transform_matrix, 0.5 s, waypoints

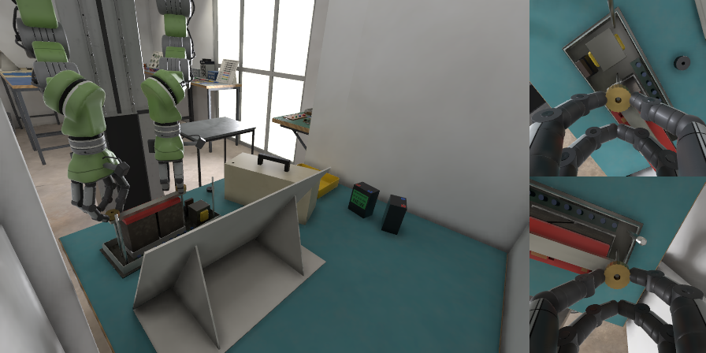R 478 -241 139, 0 0 -100, 42 -91 0, 20, tips 18 -18 146, 18 18 146, -18 5 142, -18 -5 142. L 474 -70 140, 0 0 -100, 86 -51 0, 20, tips 19 18 146, 18 -18 146, -18 -5 142, -18 5 142. Base. Camera 1060 -357 494, -59 67 -45, 72 69 7
right matrix: 0.907 0.421 -0.003 0.478 0.421 -0.907 0.001 -0.241 -0.002 -0.002 -1.000 0.139; gripper: 0.020; thumb: 0.018 -0.018 0.146; index: 0.018 0.018 0.146; middle: -0.018 0.005 0.142; ring: -0.018 -0.005 0.142
left matrix: 0.509 0.861 0.002 0.474 0.861 -0.509 0.004 -0.070 0.004 0.000 -1.000 0.140; gripper: 0.020; thumb: 0.019 0.018 0.146; index: 0.018 -0.018 0.146; middle: -0.018 -0.005 0.142; ring: -0.018 0.005 0.142
base: 0.000 0.000 0.000

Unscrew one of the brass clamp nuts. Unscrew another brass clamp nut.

right matrix: 0.919 0.395 -0.005 0.479 0.395 -0.919 0.001 -0.240 -0.004 -0.003 -1.000 0.141; gripper: 0.007; thumb: 0.018 -0.013 0.144; index: 0.018 0.011 0.144; middle: -0.018 0.001 0.140; ring: -0.018 -0.001 0.140
left matrix: 0.534 0.846 0.002 0.475 0.846 -0.534 0.005 -0.068 0.005 -0.001 -1.000 0.140; gripper: 0.006; thumb: 0.018 0.012 0.144; index: 0.018 -0.009 0.143; middle: -0.018 0.000 0.140; ring: -0.018 0.000 0.140
